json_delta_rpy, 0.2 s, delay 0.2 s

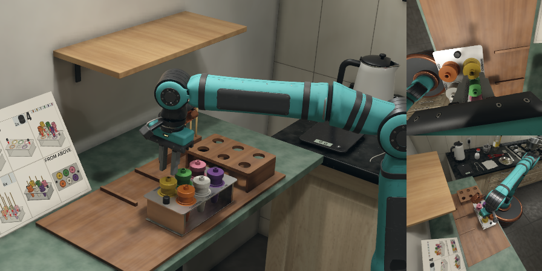R 505 425 1046, 7 0 -100, 93 37 6, 24. Camera -778 1282 1885, 72 -54 -43, -58 -81 4

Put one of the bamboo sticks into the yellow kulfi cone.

{"arm": {"position": {"x": 15.0, "y": -11.0, "z": 4.5}, "rotation": {"roll": -0.9, "pitch": -4.1, "yaw": 5.6}}}
